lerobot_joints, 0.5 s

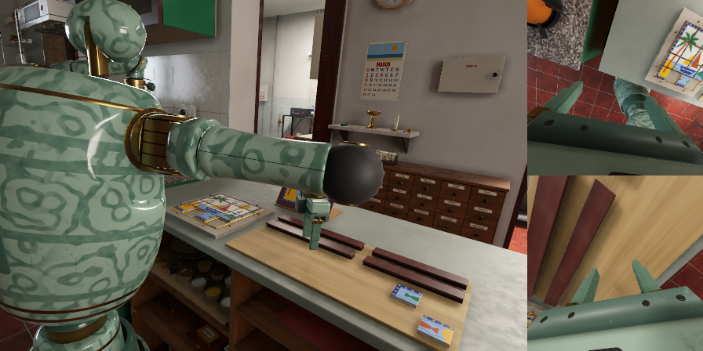R joints 93 85 -91 121 -125 98 57, 395 -403 61, 1 1 -100, -78 -63 -1, 59. L joints 147 64 -108 117 163 -128 98, 400 304 294, 0 0 -100, 0 -100 0, 110. Torso joints 255. Base. Camera -279 -662 413, 82 50 -26, 53 -84 6
{"right_j1.pos": 92.9, "right_j2.pos": 84.9, "right_j3.pos": -91.3, "right_j4.pos": 120.6, "right_j5.pos": -125.2, "right_j6.pos": 97.9, "right_j7.pos": 57.3, "right_grip.pos": 54, "left_j1.pos": 146.9, "left_j2.pos": 64.0, "left_j3.pos": -108.2, "left_j4.pos": 116.8, "left_j5.pos": 163.3, "left_j6.pos": -127.6, "left_j7.pos": 98.1, "left_grip.pos": 100, "t1.pos": 255.3, "forward.pos": 0.0, "left.pos": 0.0, "turn_left.pos": 0.0}

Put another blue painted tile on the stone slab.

{"right_j1.pos": 95.2, "right_j2.pos": 100.8, "right_j3.pos": -94.3, "right_j4.pos": 107.9, "right_j5.pos": -120.7, "right_j6.pos": 95.5, "right_j7.pos": 50.8, "right_grip.pos": 54, "left_j1.pos": 147.0, "left_j2.pos": 64.0, "left_j3.pos": -108.2, "left_j4.pos": 116.8, "left_j5.pos": 163.4, "left_j6.pos": -127.7, "left_j7.pos": 98.2, "left_grip.pos": 100, "t1.pos": 254.7, "forward.pos": 0.0, "left.pos": 0.0, "turn_left.pos": 0.0}
